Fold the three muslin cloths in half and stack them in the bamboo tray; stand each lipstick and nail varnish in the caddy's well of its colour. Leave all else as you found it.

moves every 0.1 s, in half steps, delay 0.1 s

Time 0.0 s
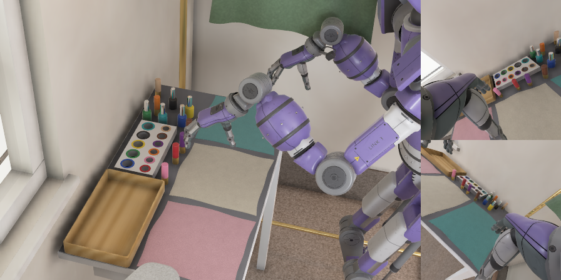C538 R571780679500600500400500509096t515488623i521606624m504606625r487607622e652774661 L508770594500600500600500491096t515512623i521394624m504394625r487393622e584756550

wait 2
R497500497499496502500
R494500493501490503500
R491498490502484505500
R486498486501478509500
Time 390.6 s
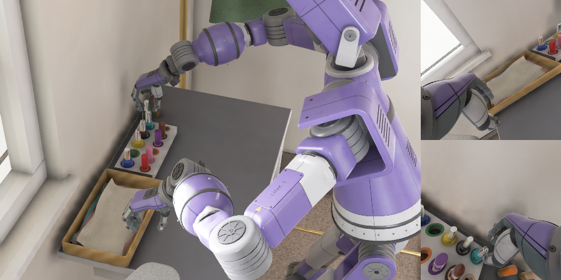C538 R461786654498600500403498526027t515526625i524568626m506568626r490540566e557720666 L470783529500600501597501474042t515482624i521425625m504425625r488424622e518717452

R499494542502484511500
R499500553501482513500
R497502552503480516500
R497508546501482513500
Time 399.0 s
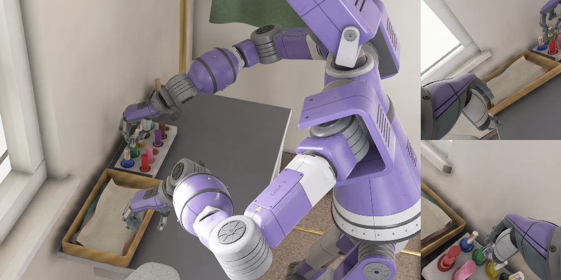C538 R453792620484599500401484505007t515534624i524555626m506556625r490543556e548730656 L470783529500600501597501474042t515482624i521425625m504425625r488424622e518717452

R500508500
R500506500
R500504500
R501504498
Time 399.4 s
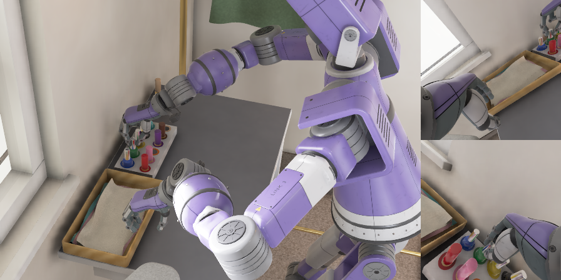C538 R453793620484599500401484505007t515534624i524555626m506556625r490543556e548730655 L470783529500600501597501474042t515482624i521425625m504425625r488424622e518717452

hold
R500502500
hold
hold
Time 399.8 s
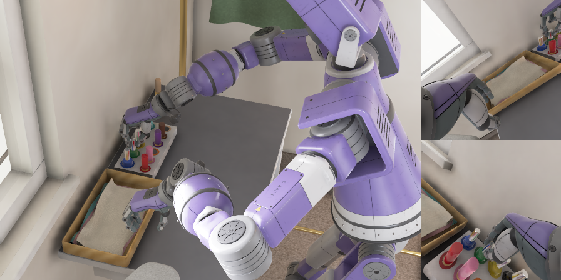C538 R453794620484599499401484505007t515534624i524555626m506556625r490543556e548731655 L470783529500600501597501474042t515482624i521425625m504425625r488424622e518717452

Rt502509497i498494498m500497499
Rt501503499i499498499m500499499
Rt500499500i500501500m500501500
Rt500499500i500501500
Rt500498500i500502500m500502500
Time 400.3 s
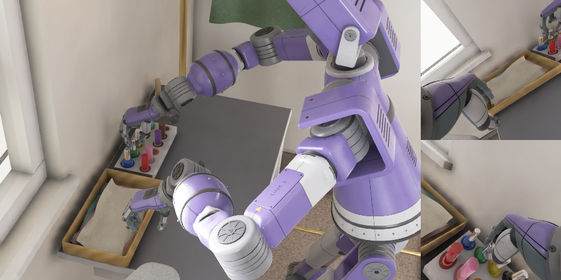C538 R453794620484599500401484505008t515533624i524556626m506557625r490543556e548731655 L470783529500600501597501474042t515482624i521425625m504425625r488424622e518717452

Rt500498500i500502500m500503500
Rt500495500i500508500m500507500r500499502
Rt500493500i500511499m500509500r500499505
Rt500496500i499508499r500498506
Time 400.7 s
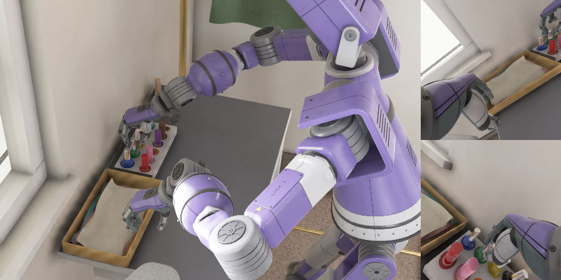C538 R453794620484599500401484505015t515530624i524560626m506561625r490542556e548731655 L470783529500600501597501474042t515482624i521425625m504425625r488424622e518717452

Rt500498500r500498506
Rr500499505
hold
hold
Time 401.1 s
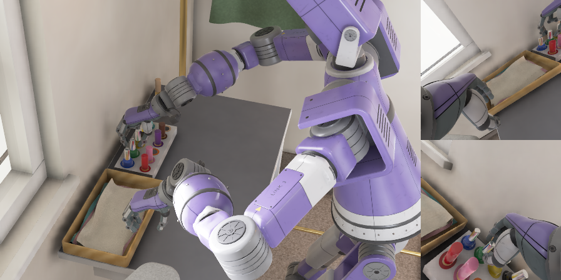C538 R453794620484599500401484505027t515526624i523568625m506568625r490540564e548731655 L470783529500600501597501474042t515482624i521425625m504425625r488424622e518717452

Rr500500501
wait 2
R500496500t500498500i500502500m500503500
R500490500
R500482500t500498500m500502500
R500476500
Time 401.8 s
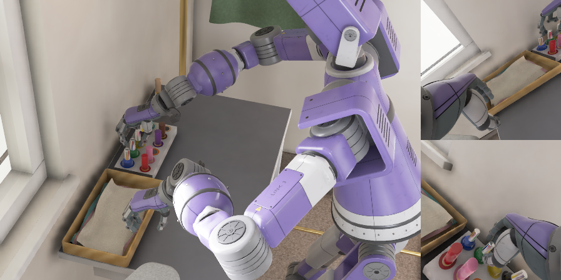C538 R453793620484599500401484505030t515524624i523569625m506570625r490540566e548730655 L470783529500600501597501474042t515482624i521425625m504425625r488424622e518717452

R500470500
R501466503
R502468507500502500500
R504476517e503478514
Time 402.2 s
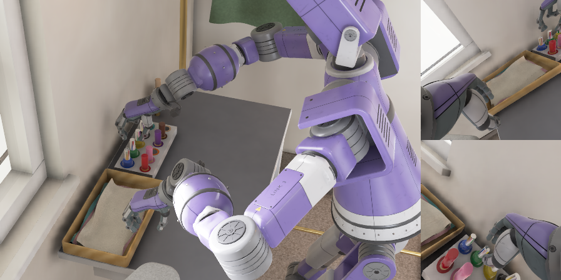C538 R453787620484599500401484505032t515523624i523570625m506571625r490540566e549728657 L470783529500600501597501474042t515482624i521425625m504425625r488424622e518717452

R507484533499504497500e508478518
R511488551500506496500
R517496568500506494500
R520498582500508494500
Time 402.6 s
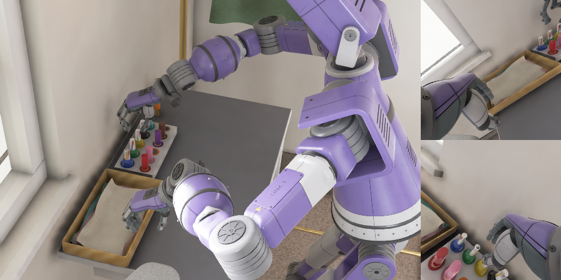C538 R454784627486599500401486508032t515523624i523570625m506571625r490540566e550724660 L470783529500600501597501474042t515482624i521425625m504425625r488424622e518717452

R522500594499510491500
R524500601499510491500
R524500605498510493500
R527502604499512491500e526476523
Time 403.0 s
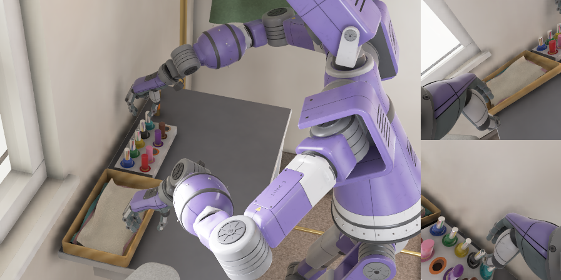C538 R459783645491600500401491514032t515523624i523570625m506571625r490540566e557720666 L470783529500600501597501474042t515482624i521425625m504425625r488424622e518717452

R525500604499512491500
R522500594500510494500
R519504580500508494500
R517510568500508494500
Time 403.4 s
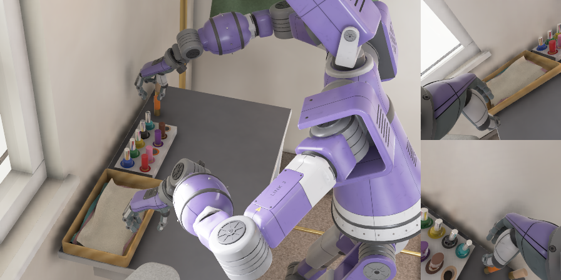C538 R464784666497600500402497522032t515523624i523570625m506571625r490540566e562717670 L470783529500600501597501474042t515482624i521425625m504425625r488424622e518717452

R512516552
R508524535501504498500
R504530517
R500532504
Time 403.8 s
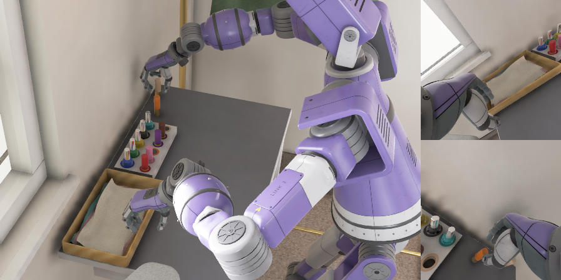C538 R467787678500600500403500526032t515523624i523570625m506571625r490540566e562717670 L470783529500600501597501474042t515482624i521425625m504425625r488424622e518717452

R500532500
R500532500
R500530500
R500524500500500500500
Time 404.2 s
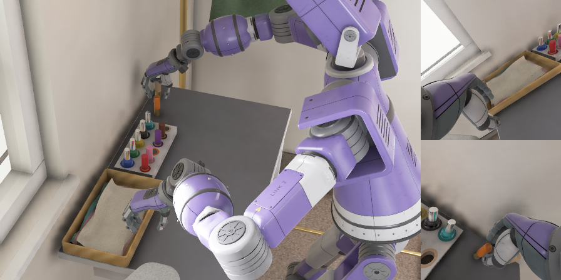C538 R467793678500600500403500526032t515523624i523570625m506571625r490540566e561720668 L470783529500600501597501474042t515482624i521425625m504425625r488424622e518717452

R500518500
R500512500
hold
hold
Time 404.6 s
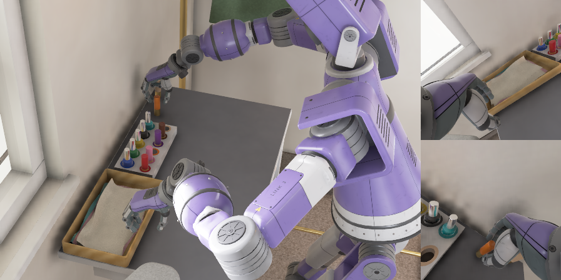C538 R467797678500600500403500526032t515523624i523570625m506571625r490540566e560722667 L470783529500600501597501474042t515482624i521425625m504425625r488424622e518717452

hold
Rt500506500i500496500m500495500
R500500500
Ri500496500m500495500
Rt500504500i500496500m500495500
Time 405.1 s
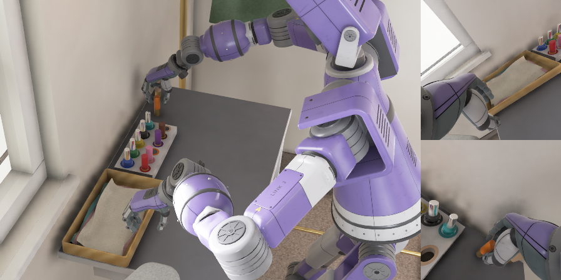C538 R467798678500600500403500526024t515527624i523567625m506567625r490540566e560722667 L470783529500600501597501474042t515482624i521425625m504425625r488424622e518717452

Rt500504500i500496500m500495500
Rt500504500i500496500m500495500
Rt500504500i500496500m500495500
Rt500501500i501500500m500499500
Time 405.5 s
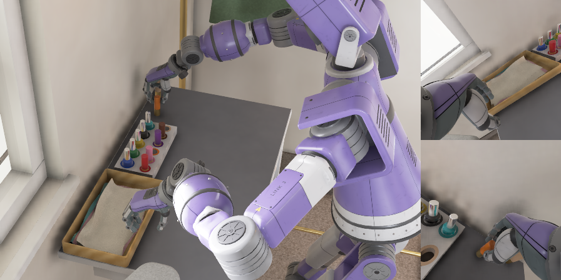C538 R467798678500600500403500526016t515531624i524563625m506562625r490540566e560722667 L470783529500600501597501474042t515482624i521425625m504425625r488424622e518717452

Rt501505498i500499499m500498498r500500499
Rt501510497i499497499m500497498r500500497
Rt501510497i499496499m500496498
Ri499495499r500500497
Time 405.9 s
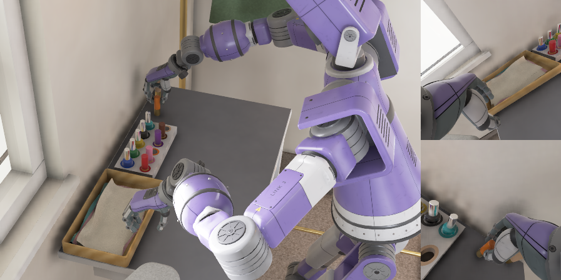C538 R467798678500600500403500526014t515532624i524563625m506561625r490540565e560722667 L470783529500600501597501474042t515482624i521425625m504425625r488424622e518717452

Ri499494498m500495498r500500497
hold
Rr500500497
R500498500
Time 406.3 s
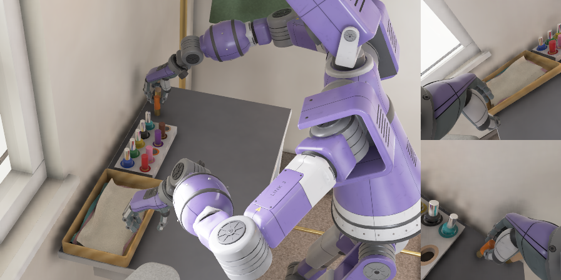C538 R467798678500600500403500526013t515533624i524562625m507560625r490540561e560722667 L470783529500600501597501474042t515482624i521425625m504425625r488424622e518717452

R500492500i499495499r500501497
R500484500
R500474500e502482507
R500466500m499496499r500501499
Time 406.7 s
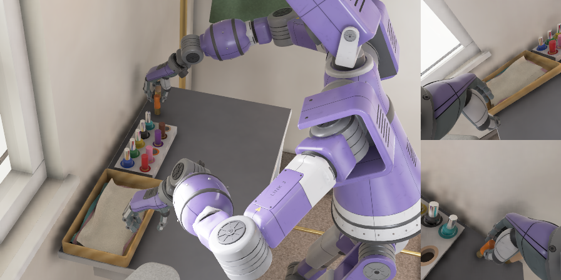C538 R467796678500600500403500526013t515533624i524562625m507560625r490541558e561722668 L470783529500600501597501474042t515482624i521425625m504425625r488424622e518717452

R500460500
R502456501
R500448500r500501499
R500448496
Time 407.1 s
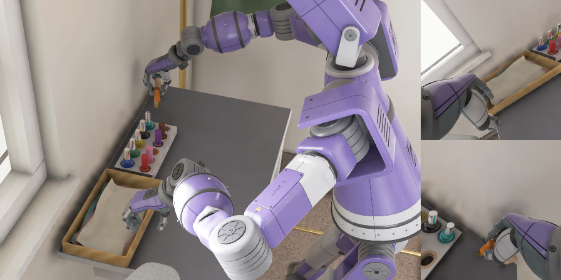C538 R467789678500600500403500526013t515533624i524562625m506560625r490542557e562717670 L470783529500600501597501474042t515482624i521425625m504425625r488424622e518717452

R500450489
R500458477
R499462463
R499470446
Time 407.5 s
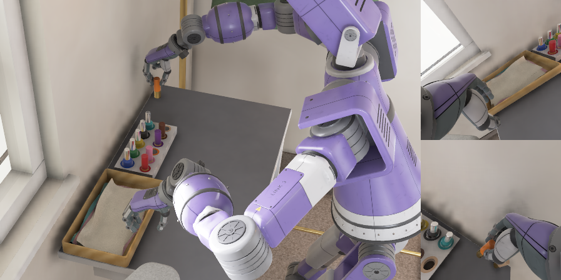C538 R467779677500600500403500526013t515533624i524562625m506560625r490543556e564714672 L470783529500600501597501474042t515482624i521425625m504425625r488424622e518717452

R499480435
R499488423e490494498
R500496415
R500500410
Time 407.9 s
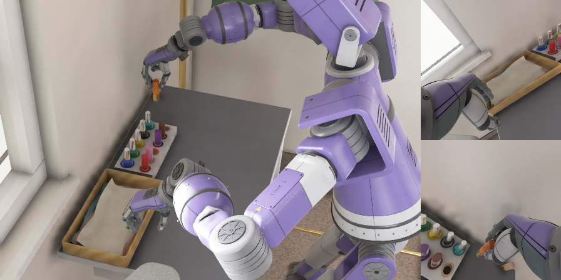C538 R467774665500600500403500526013t515533624i524562625m506560625r490543556e564712672 L470783529500600501597501474042t515482624i521425625m504425625r488424622e518717452

R499500408t499509497
R499500408
R501500408
R500502416e468508482
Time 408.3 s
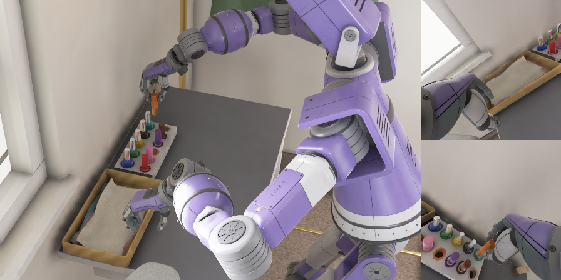C538 R467773644500600500403500526012t514533624i524562625m506560625r490543556e559714669 L470783529500600501597501474042t515482624i521425625m504425625r488424622e518717452

R501504425e469506480
R501510436e473510481
R500518449
R500530461
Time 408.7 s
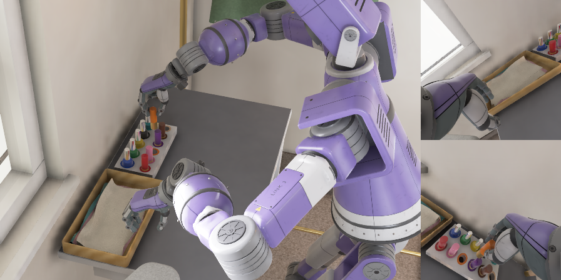C538 R467774629500600500403499526012t514533624i524562625m506560625r490543556e553716665 L470783529499600501597501474042t515482624i521425625m504425625r488424622e518717452

R498532478
R500540489498500499500
R501542496t501508498
R501540498
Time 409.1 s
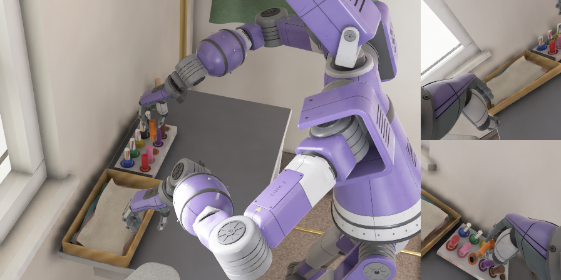C538 R467781623500600500403500526012t514533624i524562625m506560625r490543556e551720662 L470783529500600501597501474042t515482624i521425625m504425625r488424622e518717452

R500534500
R499526502
R502520501
R502512501
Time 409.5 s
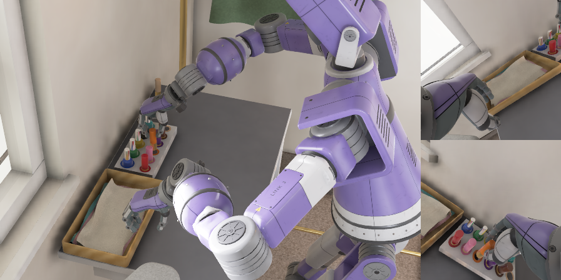C538 R467788623500600500403500526013t514533624i524562625m506560625r490543556e551724661 L470783529500600501597501474042t515482624i521425625m504425625r488424622e518717452

R500504500
hold
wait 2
R498502499
R497504501
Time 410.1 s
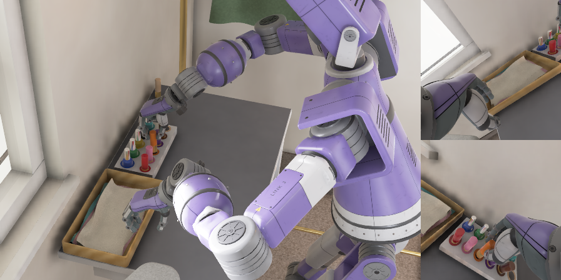C538 R467790623500600500403500526013t514533624i524562625m506560625r490543556e551725661 L470783529500600501597501474042t515482624i521425625m504425625r488424622e518717452

hold
R500504500
R500504500
R500506500
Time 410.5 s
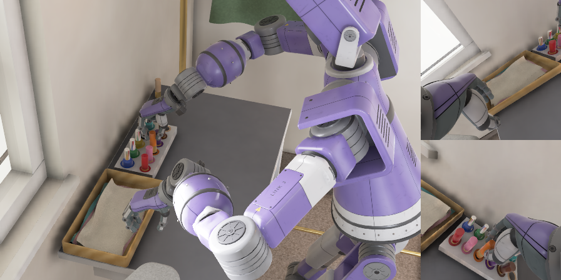C538 R467790623500600500403500526013t514533624i524562625m506560625r490543556e551725660 L470783529500600501597501474042t515482624i521425625m504425625r488424622e518717452

R500506500
R503508499
R502508501501500503500
R502510501500500504500
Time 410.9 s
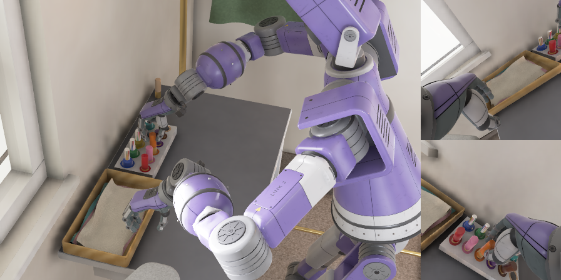C538 R467792623500600500403500526013t514533624i524562625m506560625r490543556e551726660 L470783529500600501597501474042t515482624i521425625m504425625r488424622e518717452

R504510500500500504500
R504510500500500504500e506500502
R502510501500500504500
R500510500
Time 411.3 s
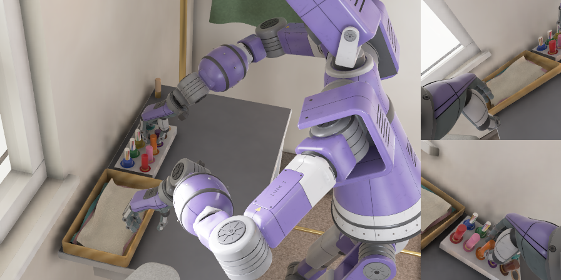C538 R468794623497600500403497526013t514533624i524562625m506560625r490543556e552727660 L470783529500600501597501474042t515482624i521425625m504425625r488424622e518717452

R503512499
R500508500t502508498i499494498
R499504502
R500504500
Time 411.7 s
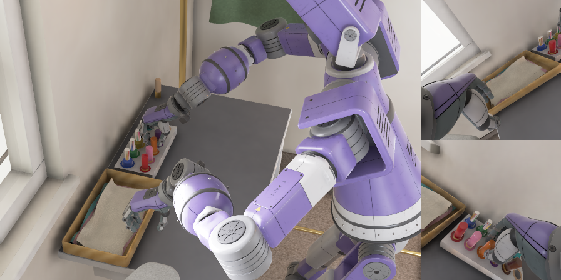C538 R468796623496600500404496526013t515533624i524562625m506560625r490543556e553727660 L470783529500600501597501474042t515482624i521425625m504425625r488424622e518717452

hold
R500502500
hold
R500502500
hold
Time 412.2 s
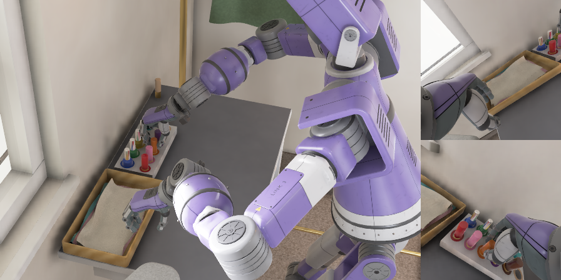C538 R468796623496600500404496526013t515533624i523561625m506559625r490543556e553728660 L470783529500600501597501474042t515482624i521425625m504425625r488424622e518717452

hold
Rt500507499i499496499m500498499
Rt500502500i500499500m500499500
Rt500499500i500501500m500501500
Ri500501500m500501500
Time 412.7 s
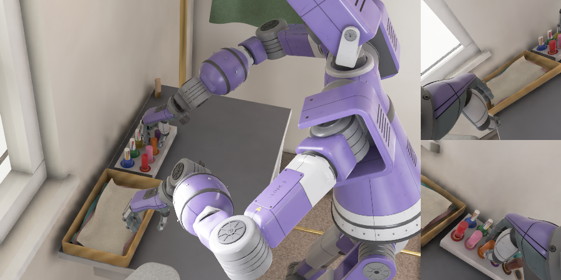C538 R468796623496600500404496526014t515532625i524562625m506560625r490543556e553728660 L470783529500600501597501474042t515482624i521425625m504425625r488424622e518717452

Rt500498500i500502500m500502500
Rt500498500i500502500m500503500
Rt500494500i500506500m500507500r500499502
Rt500494500m500508500r500499505
Rr500499505
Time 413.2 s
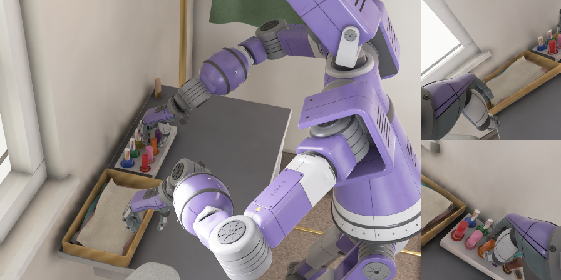C538 R468797623496600500404496526021t515529625i524566625m506564625r490543556e553728660 L470783529500600501597501474042t515482624i521425625m504425625r488424622e518717452

Rr500499506
Rr500499505
Rr500499504
hold
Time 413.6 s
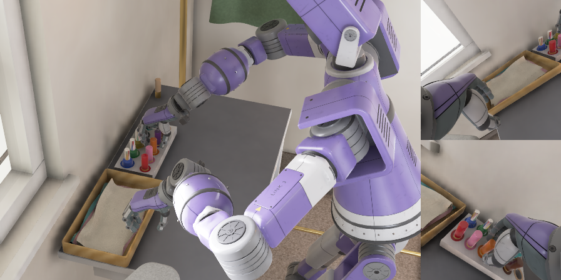C538 R468797623496600500404496526030t515525625i524569625m506570625r490541564e553728660 L470783529500600501597501474042t515482624i521425625m504425625r488424622e518717452

hold
R500496500r500500501
R500490500
R500482500
R500476500
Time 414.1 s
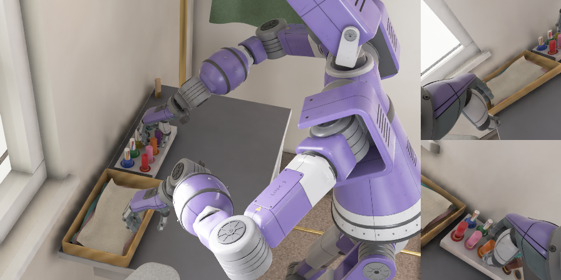C538 R468796623496600500404496526030t515524625i524569625m506570625r490540566e553728660 L470783529500600501597501474042t515482624i521425625m504425625r488424622e518717452

R498470499
R500466500
R499466502
R500468504
